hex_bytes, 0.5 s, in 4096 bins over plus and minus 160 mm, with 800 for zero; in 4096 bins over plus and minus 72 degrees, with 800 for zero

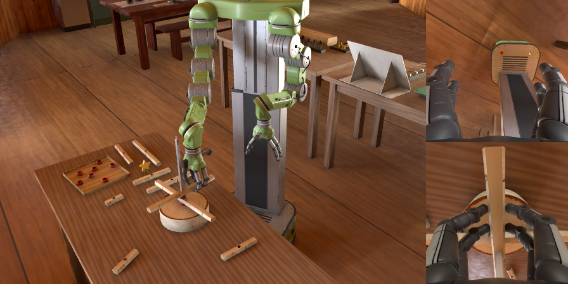R -125 1013 1482, 0 100 0, 66 0 -75, 24, tips 18 -20 146, 18 20 146, -18 21 146, -18 -20 145. L 177 1041 1753, 0 100 0, -89 0 46, 126, tips 18 74 147, 18 -74 147, -18 -74 147, -18 74 147. Base. Camera 1131, -3 48 88, 100 6 0

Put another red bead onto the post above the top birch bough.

800800800800800800AE38017A680E80086A80F80087881080079380F800800800800800800000800800800800800800800800800800800800800800800
